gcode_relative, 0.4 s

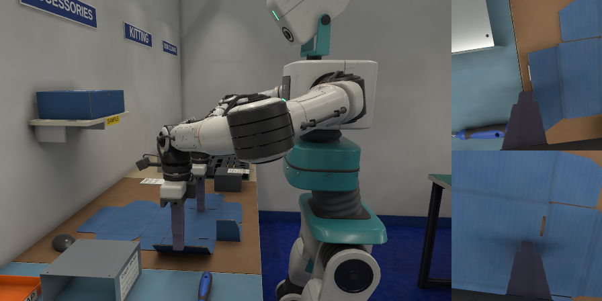R 410 -86 15, 0 0 -100, 0 -100 0, 0. L 409 261 65, 0 1 -100, 0 -100 -1, 0. Base. Camera 244 946 449, 8 -97 -21, -100 -8 1

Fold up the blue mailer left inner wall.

T2 G91 G1 X-0.1 Y-43.3 Z9.9 A0.0 B0.0 C0.0 S0.1
